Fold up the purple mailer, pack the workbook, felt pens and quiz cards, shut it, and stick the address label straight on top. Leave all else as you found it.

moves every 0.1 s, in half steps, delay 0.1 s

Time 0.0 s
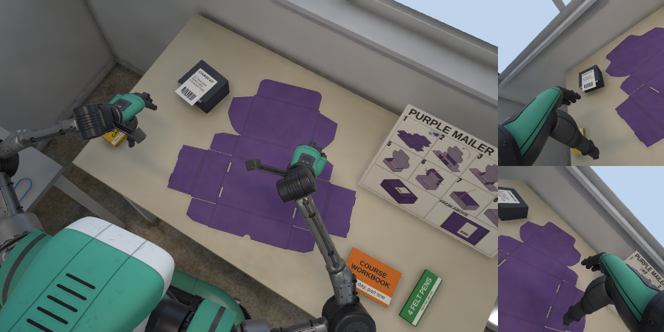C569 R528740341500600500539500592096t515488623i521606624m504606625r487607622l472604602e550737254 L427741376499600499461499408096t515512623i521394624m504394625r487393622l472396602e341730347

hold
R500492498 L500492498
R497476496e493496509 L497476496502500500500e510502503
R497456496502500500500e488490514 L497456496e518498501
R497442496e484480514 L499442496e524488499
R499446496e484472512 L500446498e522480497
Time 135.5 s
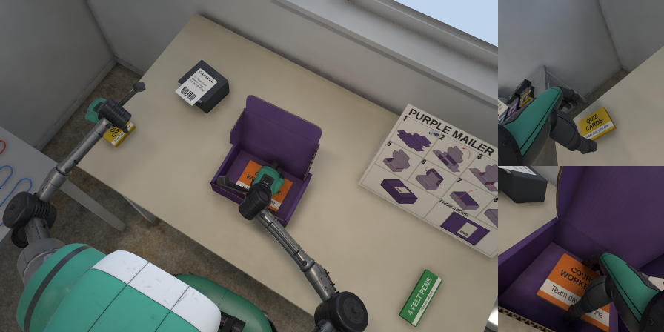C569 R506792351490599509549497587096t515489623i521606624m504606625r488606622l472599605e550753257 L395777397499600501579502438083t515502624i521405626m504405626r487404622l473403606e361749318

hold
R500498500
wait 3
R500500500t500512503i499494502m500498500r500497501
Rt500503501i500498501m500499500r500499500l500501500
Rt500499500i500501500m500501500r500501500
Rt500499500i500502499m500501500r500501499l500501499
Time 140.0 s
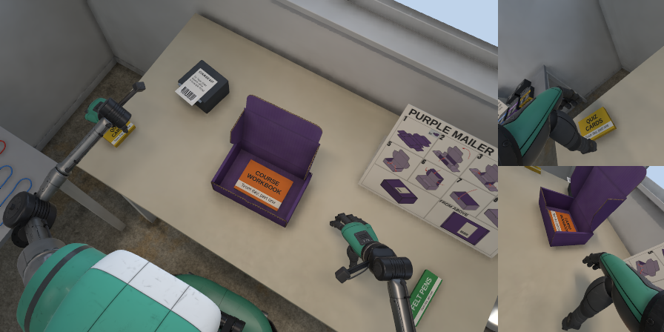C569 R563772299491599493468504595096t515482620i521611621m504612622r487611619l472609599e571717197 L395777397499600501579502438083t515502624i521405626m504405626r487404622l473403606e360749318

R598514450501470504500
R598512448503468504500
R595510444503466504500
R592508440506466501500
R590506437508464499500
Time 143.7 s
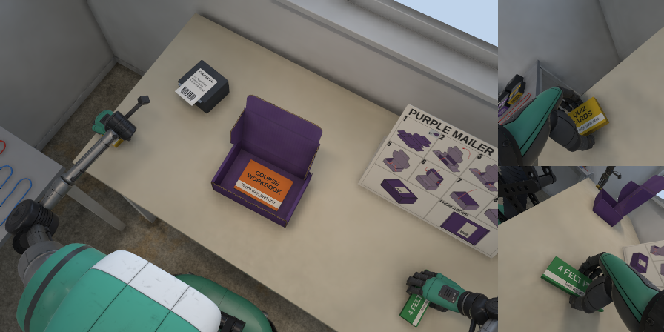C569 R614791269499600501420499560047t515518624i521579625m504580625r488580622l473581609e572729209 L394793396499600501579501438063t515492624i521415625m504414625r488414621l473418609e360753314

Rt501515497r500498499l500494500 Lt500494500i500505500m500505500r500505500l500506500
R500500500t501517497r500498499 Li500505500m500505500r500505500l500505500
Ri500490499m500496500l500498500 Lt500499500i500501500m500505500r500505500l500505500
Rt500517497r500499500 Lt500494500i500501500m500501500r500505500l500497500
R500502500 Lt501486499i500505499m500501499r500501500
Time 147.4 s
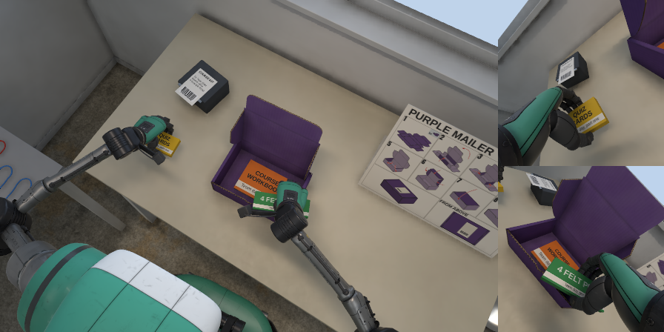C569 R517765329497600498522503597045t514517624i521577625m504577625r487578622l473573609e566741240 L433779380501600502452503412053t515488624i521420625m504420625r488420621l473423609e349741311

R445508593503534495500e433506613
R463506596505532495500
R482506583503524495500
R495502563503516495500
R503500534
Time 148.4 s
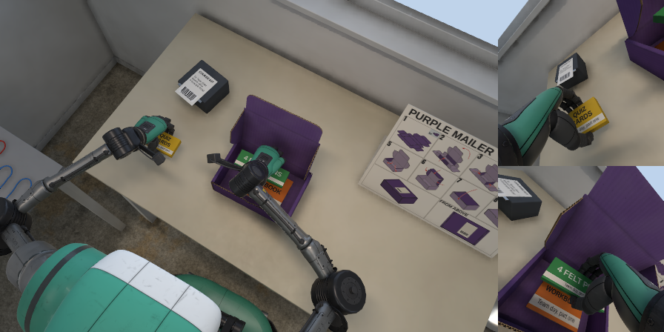C569 R506767354501600502549498587045t515517624i521577625m504577625r487578622l473573609e547742269 L433779379501600502452503412053t515488624i521420625m504420625r488420621l473423609e349741311

R509544491
R508568489
R505576493
R502570498e500520484
R500562498
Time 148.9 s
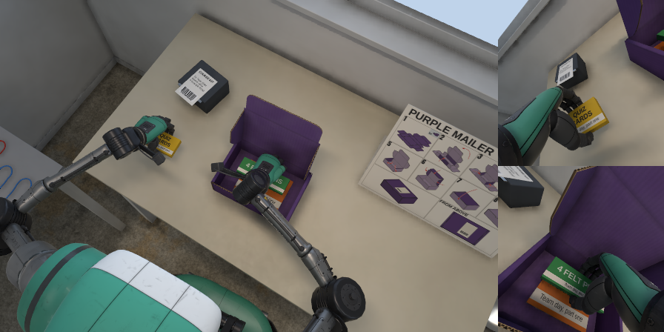C569 R508780353501600502549498587045t516517624i521577625m504577625r487578622l473573609e548747265 L433779379501600502452503412053t515488624i521420625m504420625r488420621l473423609e349741311

R500546498
R500532498
R500516500
R502506500
hold
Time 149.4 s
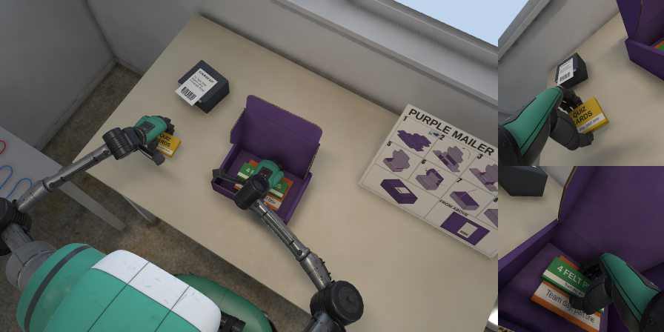C569 R507789353501600502549498587045t516517624i521577625m504577625r487578622l473573609e547750263 L433778379501600503452503412053t515488624i521420625m504420625r488420621l473423609e349741311

hold
R500500500500500500500t500516497r501498500
hold
hold
R500500500
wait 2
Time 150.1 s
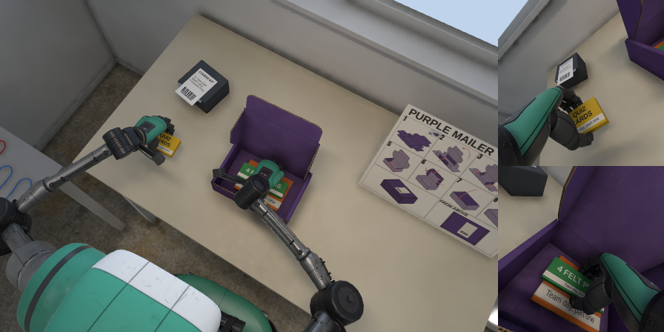C569 R507789353500600502549498587045t515517624i521577625m504577625r488578622l473573609e547750263 L433779379501600502452503412053t515488624i521420625m504420625r488420621l473423609e349741311

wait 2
R500500500500500500500t500512498i500493499m500496499r500499500
Rt500503500i500498500m500499500
Rt500499500i500501500m500501500r500501500l500501500
Rt500499500i500502500m500502500r500502500l500502500
Rt500498500i500502500m500502500r500503500l500503500
Rt500498500i500502500m500502500r500503500l500503500
Rt500493500i500506500m500506500r500506500l500508500
Rt500490500i500507500m500507500r500506500l500512500
Rt500489500m500505500
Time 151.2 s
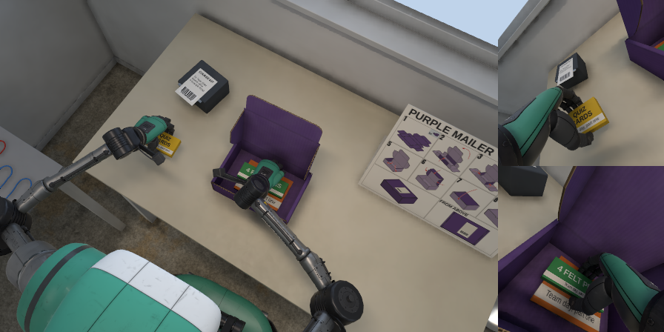C569 R507789353500600502549499587052t515514624i521581626m504581625r488582622l473578609e547750263 L433779379501600502452503412053t515488624i521420625m504420625r488420621l473423609e349741311

hold
Rt499495500 Lm501506499r499502500
Rt499498500l500501500
Rt499500500
Rt500503500
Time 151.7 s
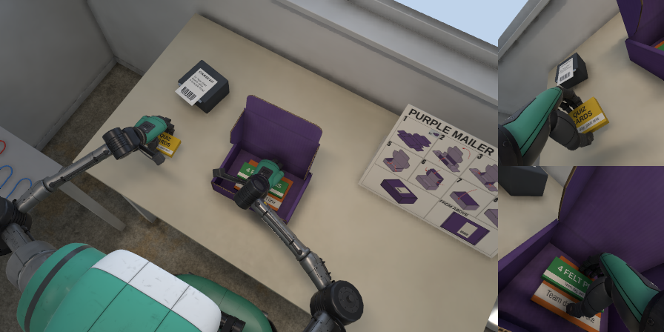C569 R507789353500600502549499587069t515502624i521586626m504586625r488586622l473588609e547750263 L433779379501600502452503412053t515488624i521420625m505419625r487419621l473423609e349741311

R500492500t500505500
R502462500t500505500
R502432500t500503500
R500412500
R499408496 L507496495
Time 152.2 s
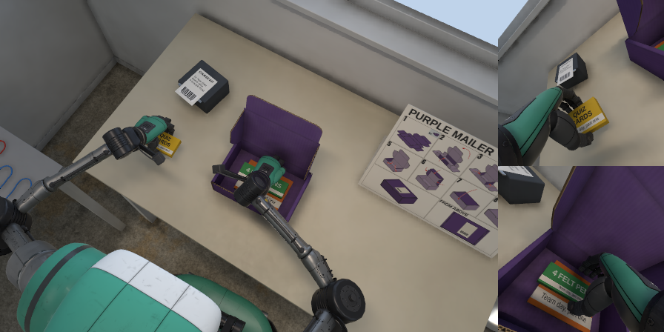C569 R508780353500600502549498587064t515507624i521586626m504586625r488586622l473589609e548748264 L433779379501600502452503412053t515488624i521420625m505419625r487419622l473423609e349741311

R500400484501494506500e517466506 L537488474500502500500
R502398471500488514500e529466492 L568478454
R510398460502484516500 L584470441
R519400453504482516500 L586468439502500500500
R529406447508480515500 L584466441
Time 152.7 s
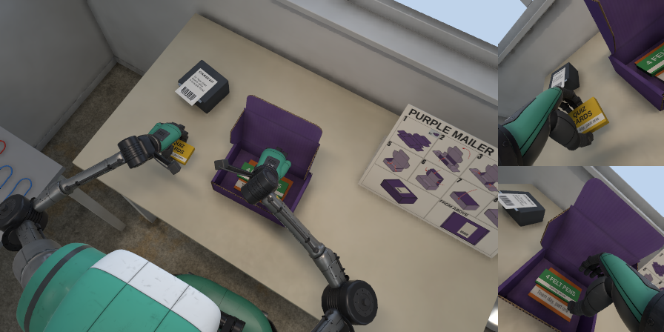C569 R508755347492600503541500591064t515507624i521586626m504586625r488586622l473589609e553741264 L446774371501600503451503413053t515488624i521420625m505419625r487419622l473423609e356747315

R538414442512476514500 L584468441
R555428435518474512500 L584474441500500498500
R571444433520472509500 L586480441
R586468435523472507500 L589484445
R593492442525472506500 L594488448
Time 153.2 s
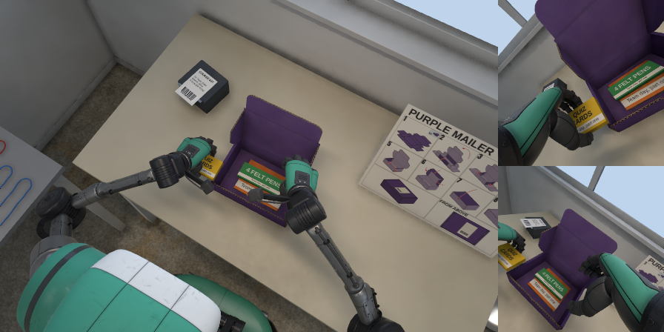C569 R521737332481597513521491597064t515507624i521586626m504586625r488586622l473589609e565738246 L468768356502600503452504413053t515488624i521420625m505419625r487419622l473423609e376756322

R598520450525472504500 L596494454498500498500
R597540458524474501500 L598498464
R592558465524476497500e499464367 L600504479
R583572470523480495500e494454386 L602508495
R569586474523484493500e489460411 L600508518500500502500
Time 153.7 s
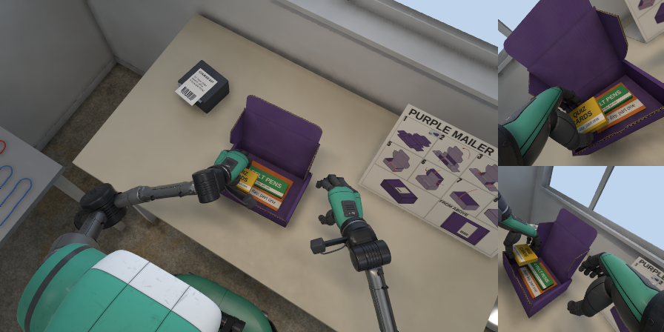C569 R543744322475592529498470595064t515507624i521586626m504586625r488586622l473589609e570735209 L493767348502600502452503413053t515488624i521420625m505419625r487419622l473423609e402760326

R555592474523486491500e486474433 L587506532
R534594473522490487500e484486448 L554504527t501480497m500506499r501503500
R516590471522496485500e475518453
R504566475516500488500e473536466
R500534484507500493500e481530482
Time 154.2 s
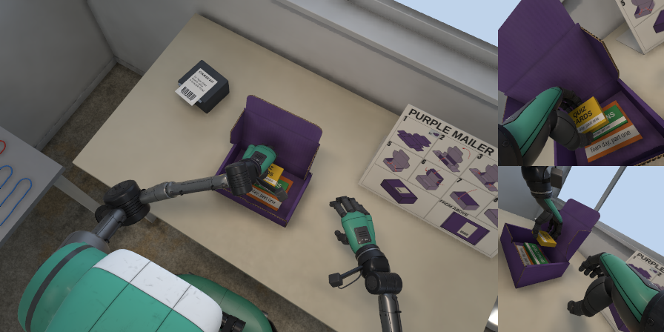C569 R553766317480587545486452586064t515507624i521586626m504586625r488586622l473589609e566730192 L508769352501600502452502413053t515488624i521420625m505419625r488419622l473423609e417757327

Re495508497 L498498500500500500500
hold
hold
R500500500500500500500 L498524502
L498548502
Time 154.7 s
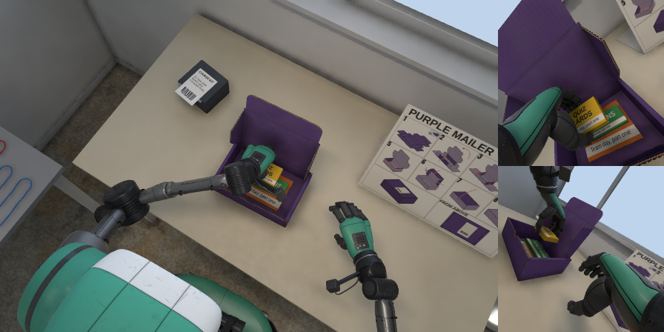C569 R554768316481586547485451586064t515507624i521586626m504586625r488586622l473589609e564734189 L508769352501600502452503413053t515488624i521420625m505419625r488419622l473423609e417757327

L498566502
L498562502e480516491
L498552500e483510492
L500536498
L500524498
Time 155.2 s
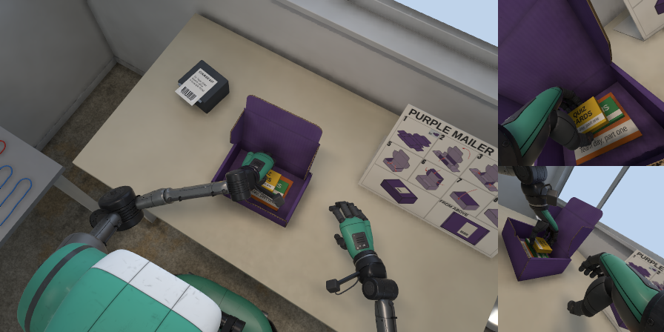C569 R554768316481586547485450586064t515507624i521586626m504586625r488586622l473589609e564734189 L507783353501600502452502413053t515488624i521420625m505419625r488419622l473423609e413761325

L500518500
hold
L500502500
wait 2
Rt500506500i500495500m500495500r500495500l500494500 Lt501490499i500505500m500503500r500502500
Rt500511500i500490500m500489500r500489500l500489500 Lt500501500i500501500m500501500r500501500
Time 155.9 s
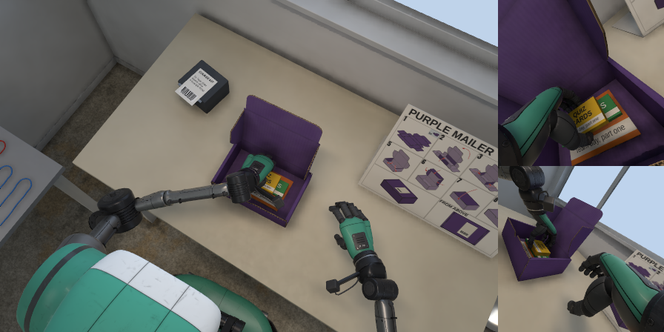C569 R554768316481586547485450586064t515507624i521586626m504586625r488586622l473589609e564734189 L507786353501600502452502413053t515487624i521420625m505419625r488419622l473423609e412762323

Rt500512500i500489500m500488500r500488500l500489500 Li500499500m500499500r500499500l500499500
Rt500511500i500488500m500488500r500488500l500489500 Lt500501500i500498500m500498500r500498500l500498500
Rt500501500i500499500m500500501r500495500l500495500 Lt500501500i500498500m500497500r500497500l500497500
Rt500506499i500496499m500499500r500496500l500496500 Lt500502500i500497500m500497500r500497500l500496500
Rt500502500i500497500m500497500 Lt500508500i500492500m500492500r500492500l500488499
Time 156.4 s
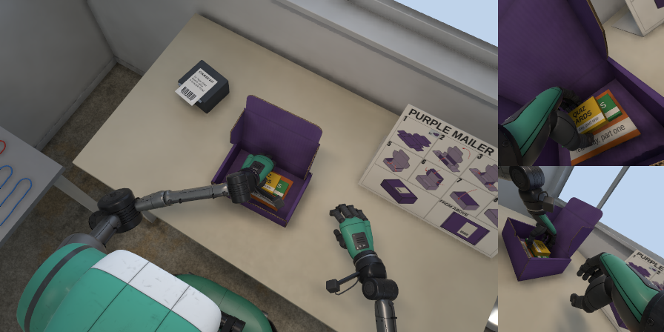C569 R554768316481586547485450586037t515521624i521573626m504572625r488571622l473573609e564734189 L507787353501600502452502413058t515490624i521417625m505417626r488417622l473421609e412762323

Rt500504500 Lt500507500i500493500l500488499
Rt500503500i500498500m500498500 Lt500505500
Rt501512498i500494499m500497499 Lm499499500l500498500
Rt500501500i500499500m500499500
Rt500498500 Ll499500500
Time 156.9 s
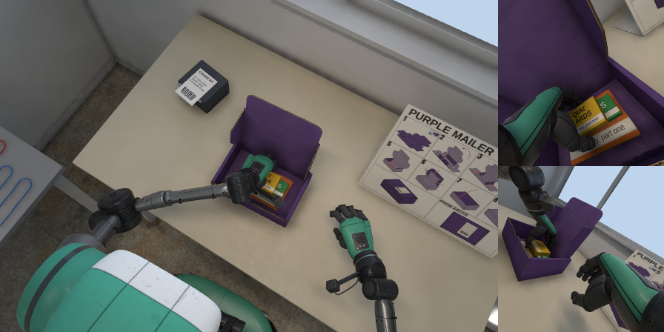C569 R554768316481586547485450586028t515527624i521569625m504570625r488570622l473572609e564734189 L507787353501600502452502413072t515497624i521410625m504410626r488410622l473408608e412762323

hold
Rm500501500
L500484500
L500456500
L500432500l500498499
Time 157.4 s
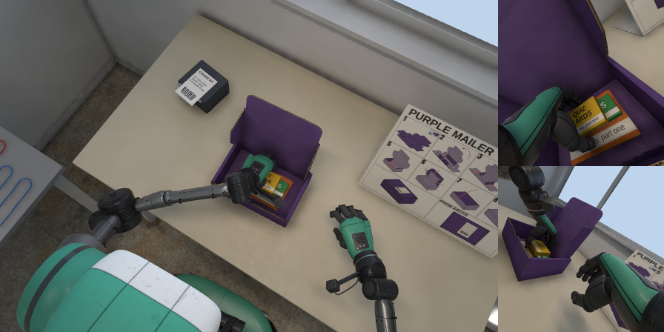C569 R554768316481586547485450586029t515525624i521569626m504569625r488570622l473572609e564734189 L507786353501600502452502413072t515497624i521410625m504410626r488409622l473410609e412762324

L500424498
L500440498
L500468500
hold
hold
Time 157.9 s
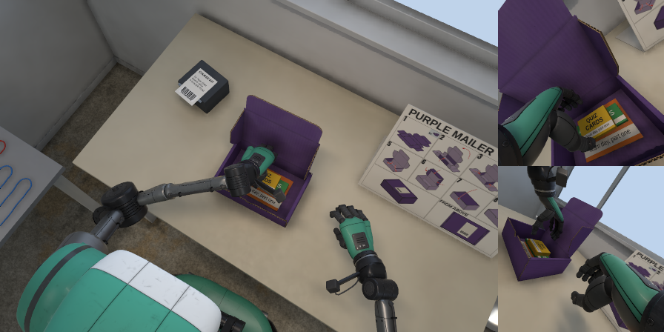C569 R554768316481586547485450586029t515525624i521569626m504570625r488570622l473572609e564734189 L507771353501600502451503413072t515497624i521410625m504410626r488409622l473411609e416757326

hold
R458508488512506502500 L497456507505500491500t500493500i500505500m500506500r500505500l499504500
R416516478525512504500e461530451 L494412515508502483500t500488500i500511500m500511500r500511500l499509500
R389516474533516507500e425576442 L491384522513500480500t500487500i500512500m500512500r500512500l499508500e496468527
R390510482536514509500e392618449 L489386524514498482500t500488500i500512500m500512500r500512500l499505498
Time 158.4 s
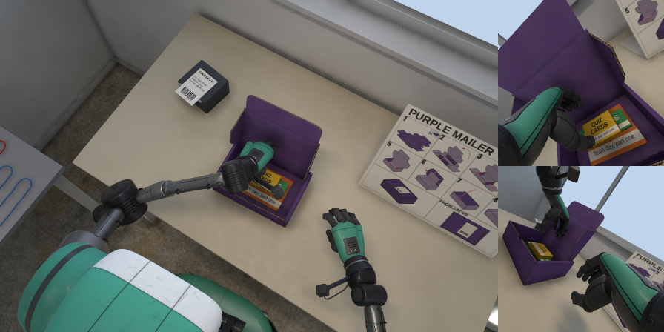C569 R546770314482582554490444582030t515525624i521569626m504570625r488570622l473572609e561736185 L507763354507600505451508413062t515492624i521415625m504415626r488414622l473416611e416756328

R391510498534516511500e356642470 L492388525514498486500t500490500i500511500m500511500r500511500l500507499
R391514514528518512500e330640496 L492390525512498488500t500492500i500505500m500506500r500505500l500503500
R391512532522522515500e309624522 L490388526509500491500t500498500i500504500m500504500r500505500l500505500
R393510542516524516500e294596542 L490388528505502493500t500497500i500502500r500502500l500503500
R394504550512528516500e283562554 L496396543499504496500t500497499i500504499m500503499
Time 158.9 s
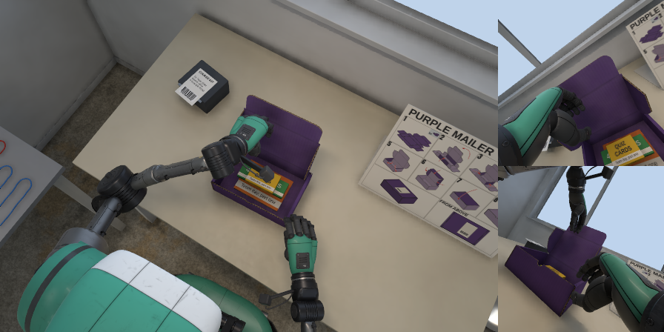C569 R520773315485563576508424565030t515525624i521569626m504570625r488570622l473572609e523769179 L505735361519597516454523414034t515477624i521429626m504429626r488428622l473425609e417746334

R402504552508528515500 L505412560497504496500t500499500i500501500m500501500
R439514551504522512500 L518440582t500499500
R476526546501512506500 L527468591498500498500
R498524529 L522490566
L512498527
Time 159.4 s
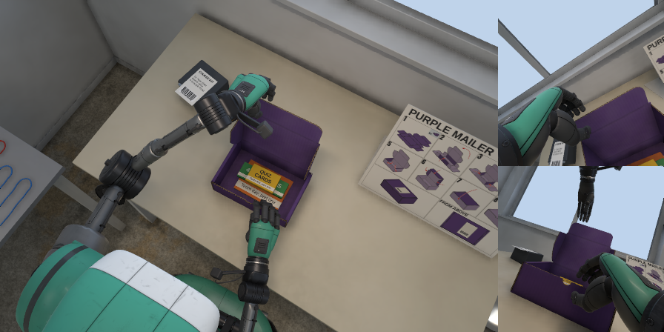C569 R501775327495557582529422556030t515525624i521569626m504570625r488570622l473572609e482777192 L507716378521597514453523415030t515476624i521431625m504431626r488430622l473428609e424732338

hold
hold
hold
hold
hold
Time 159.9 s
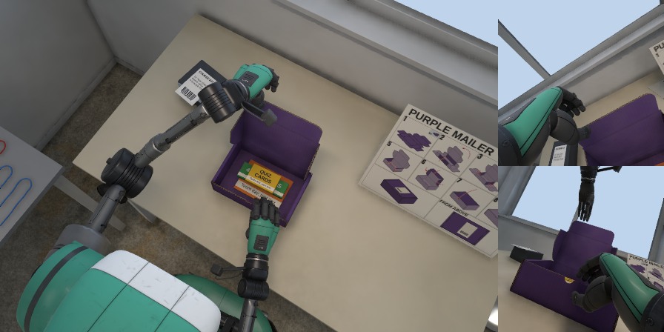C569 R501777329495557582529422556030t515525624i521569626m504570625r488570622l473572609e482777194 L509715381522597514453523415030t515475624i521431626m504431626r488430622l473428609e424730338

R504502499 L502502500
hold
hold
hold
R504512501 L500520498498500500500t500496500i500506500m500506500r500506500l500505500
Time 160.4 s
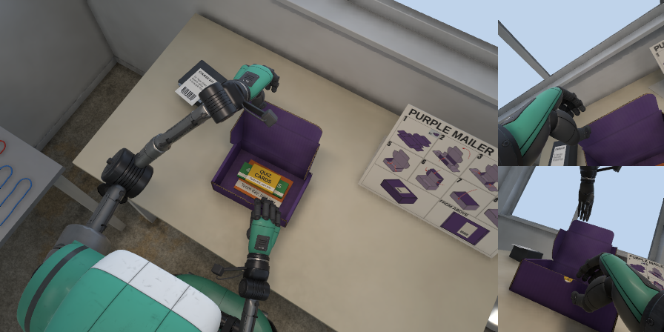C569 R502777329495557582529422556030t515525624i521569626m504570625r488570622l473572609e483778193 L509716381522597514453523415030t515475624i521431626m504431626r488430622l473428609e424731338

R507526503 L499542496496502503500
R508534503 L497560494t500496500i500506499m500506499r500506500l500505500
R508530503 L497558492t500496500i500506499m500506499r500506500l500505500
R504518501500502500500 L497540494i500505500m500506500r500506500l500505500
Lt500497500r500506500l500505500
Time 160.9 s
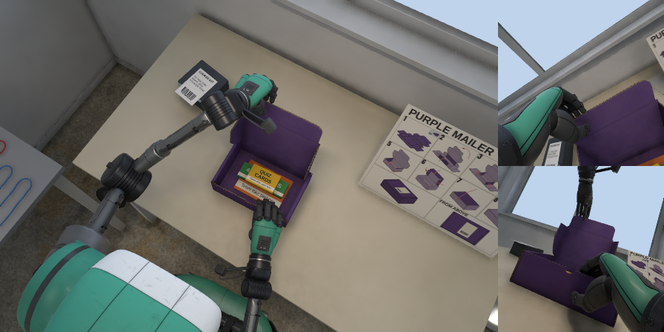C569 R504783329495557582529422556030t515525624i521569626m504570625r488570622l473572609e486779193 L509726380521597512452521415018t515471624i521438625m504438625r488437622l473434609e422737337

Lt500496500i500504500m500505500r500506500l500505500
Lt500496500i500505500m500506500r500506500l500505500
Lt500496500i500505500r500506500l500505500
Lt500496500i500505500m500505500l500505500
R500500500 Lt500496500i500505500l500505500
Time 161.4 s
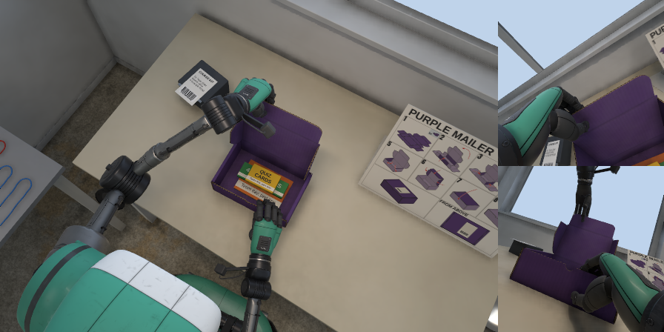C569 R504784329496557582530422555030t515525624i521569626m504570625r488570622l473572609e486779194 L508728380521597512452521415005t515465624i521445625m504447626r488447622l473442609e421738337

Lt500499500i500502500m500501500r500503499l500505500
Lt501489496i500505497m501503498r500505499l500506500
Lt502478491i499510495m501506497l501502499
Lt503470486i499512494m501507496r501504498l501503499
Lr501505498
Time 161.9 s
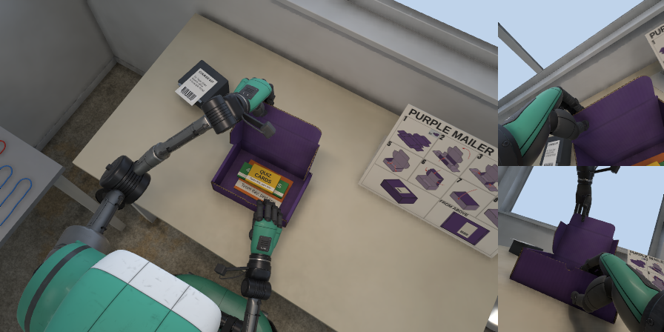C569 R504784329496557582530422555030t515525624i521569626m504570625r488570622l473572609e486779194 L508728379520597512452521415000t515464624i521450624m504450625r487450622l472448610e421738337

Li499512494m500507496l501502499
R498498498 L498496500i498513494l502503499
hold
Lr501505497l501502499
hold
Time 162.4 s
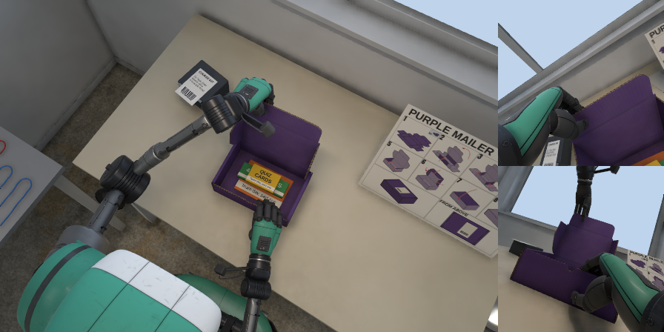C569 R504783329496557582530422555030t515525624i521569626m504570625r488570622l473572609e486778193 L508728380520597512452521415000t515462624i521449624m504450625r487450622l472448610e421738337

hold
R500502500
R500506500
R500508500
R500510498
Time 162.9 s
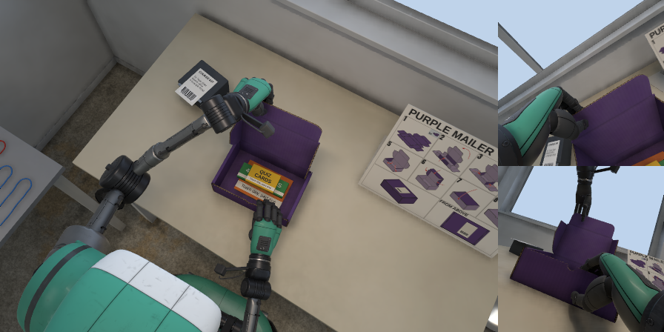C569 R504784329496557582530422555030t515525624i521569626m504570625r488570622l473573609e486778193 L508728380521597512452521415000t515462624i520449624m504450625r487450622l472448609e421738337

R500512498
R500498500l499498500 L500500500500500500500
hold
Rl499497500
Ri500499499
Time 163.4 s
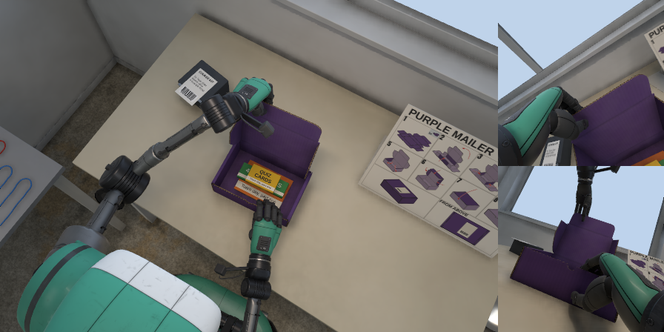C569 R504784330496557582529422556030t515525624i521570626m504570625r488570622l472572609e486779194 L508728380521597512451521415000t515462624i520449625m504450625r487451622l472448609e421738337

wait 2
R500504498 L495500493513498492500
R500506498 L490502485526496486500
L487504480534496481500
R498504500500500502500 L487504480534496481500
Ri500499501 L490506485534496481500
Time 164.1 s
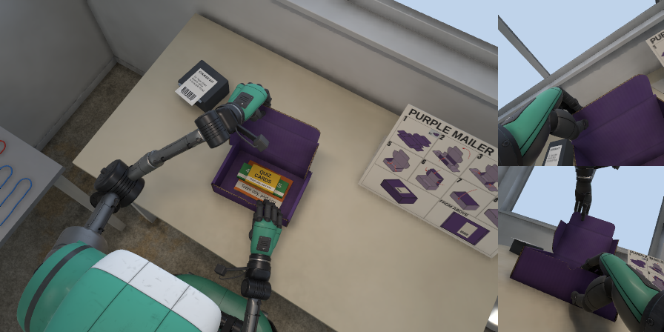C569 R504784329496557582529422555030t515525624i521569625m504570625r488570622l472572609e486779193 L507728378528592526455536419000t515462624i520449625m504450625r487450622l472447609e415744335

L493510491534496481500
L495512495534496481500i500512495l502503499
Rl500498500 L498512498536498481500
L498514500536498481500
R500504500 L498516498536498481500e460532475
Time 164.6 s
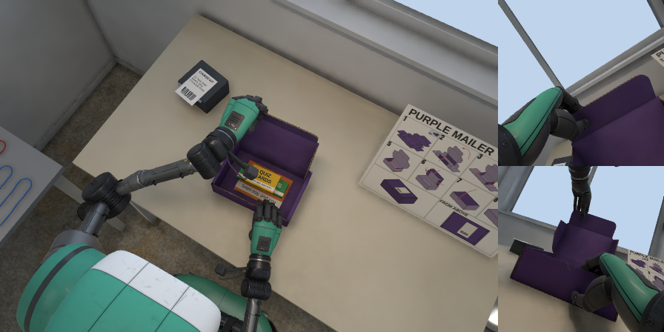C569 R504784329496557582529422555030t515525624i521570626m504570625r488570622l472572609e487779193 L505728376541575551464565433000t515462624i521449625m504450625r487450622l472446610e404754331

L495516497536498481500
L495518495536498481500
L493522491536498481500
Ri499498499 L492528487536498481500
L490538483534498481500t502473488
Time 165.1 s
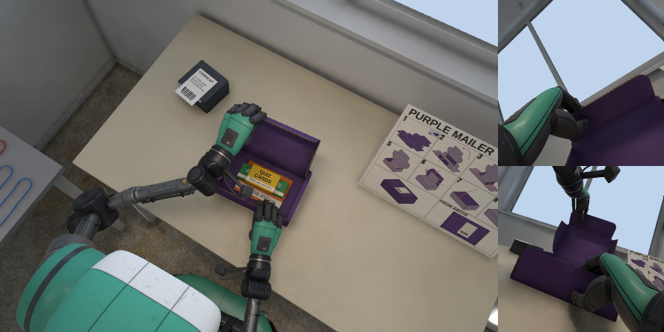C569 R504784329496557582529422555030t515525624i521570626m504570625r488570622l473572609e487779193 L505730374551550570476587456000t516462624i521449625m504450625r487450622l473446610e396762323

Rl500498500 L489550481532498481500e477540451
L490562485526498484500
Ri500499500 L495568491521498489500
Ri501499500 L498552498511500492500
L500530502t502474488m501509496l499500500
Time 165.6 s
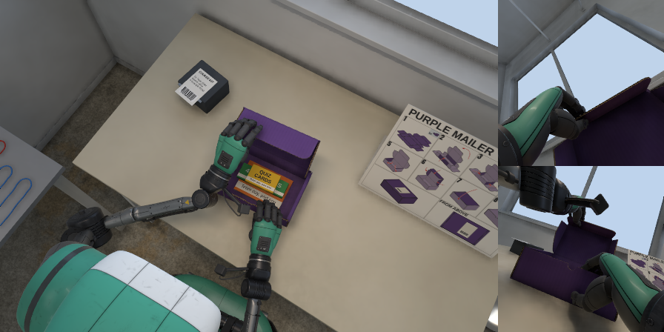C569 R504784329496557582529422556030t515525624i520569625m504570625r488570622l473572609e487779193 L502739369555522580489598481000t515462624i522449625m504448625r487449622l474449609e390771313

L501522506496500501500
Rl499498501
hold
hold
Rl500497500 L500514502492500503500t501487495i499507497m501506497r501504498
L498512500488500504500t500501500i500501500m500501500r500501500
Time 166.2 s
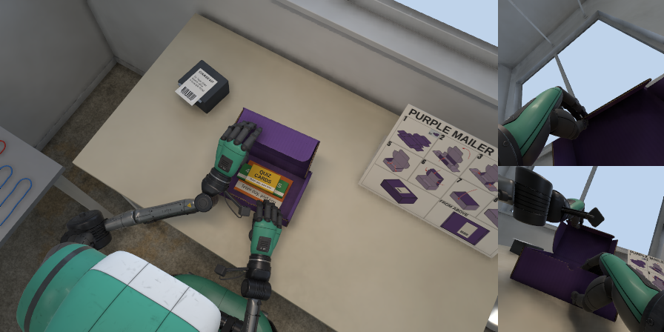C569 R504784329496557582529422556030t515525624i521569625m504570625r488570622l472573610e487779193 L502740369556518581491598485000t515461624i522448625m504447626r487448622l473449609e390771312

L498508498488500504500i500499500m500499500r500499500l500499500
Rl500497500 L498504500488500504500t500501500i500499500m500498500r500499500l500498500
L498498500490498503500t500501499i500499499m500498499r500498499l500497500
L498494500490498503500t500502499i500498499m500498499r500498499l500496500
Ri499499500 L498492500491498505500t500508500i500491499m500492499r500489499l499491500
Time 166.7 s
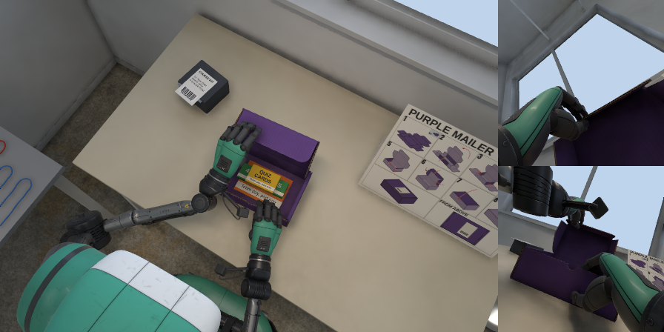C569 R504784329496557582529422556030t515525624i521569625m504570625r488570622l472572609e486779193 L501740368555524580488597479004t515463624i522445626m504444626r486445623l473447609e390772311

L498490502491500505500t500514501i500488499m500484500r501486499l499483501
Rl499498499 L498490502491500505500t500517501i500483499m500479499r502479498l500481501
L500486500489500506500t500519501i499474498m501479499r502484499l500481501
L502484498483500509500t500519500i498471496m500484499r501484500l499479499
L503480493479500509500t500519500i498478499m500486500r500484501l500484499
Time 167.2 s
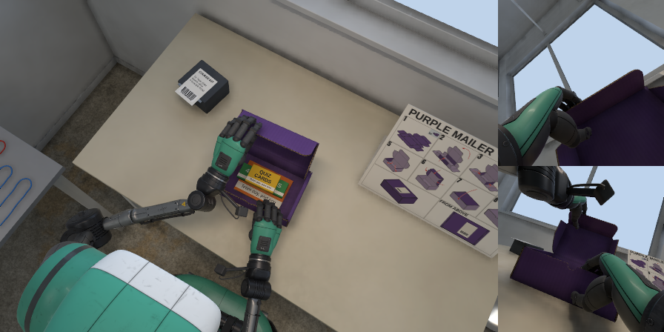C569 R504784329496557582529422555030t515525624i520569625m504570625r488570622l472571609e486779193 L501737368553534577484594470051t515485625i522418624m504419625r488422621l472422610e390770314

Ri501500500l500498500 L505478493477500511500t500518500i500491502m500486501r499485500l501486497
L507480493476500514500t500517499i501493503m500484501r500485500l501488495
Rl500499501 L508482497476500514500t500513498i501495501m500486500r500487500l500490495
L510488499478500513500i500496500
L512494502479500511500i500496499r500494500l499494497
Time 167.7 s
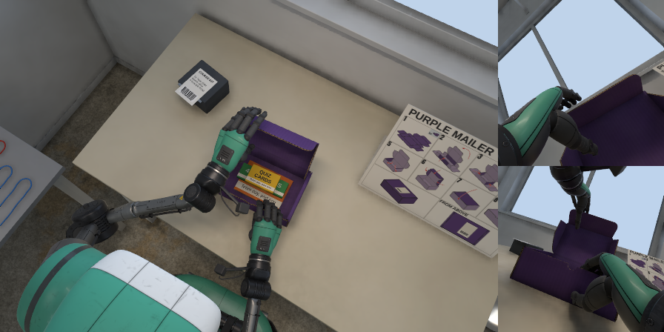C569 R504784329496557582529422555030t515525624i521569625m504570625r488570622l472570609e486779193 L502734366550553569475585453096t515509624i521398625m504398626r488400622l473403606e395767318

Rl500499500 L517500506479500511500r500496500l499494497
L517502508479500511500m500499500l499494497
L517502508479500511500
L517502508479500511500e535480517
L518502510479498511500e535480517
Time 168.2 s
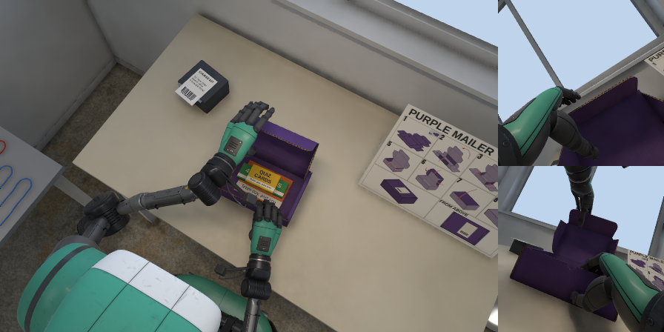C569 R504784329496557582529422555030t515525624i521569625m504570625r488570622l473572609e486779193 L506734367544569558467572439096t515512623i521395624m504394625r488393622l472396602e404764322

L518502510479498511500
Ri499500500 L517502508479500509500
L517502508481500509500
L515502508481500511500
L509504505481500511500
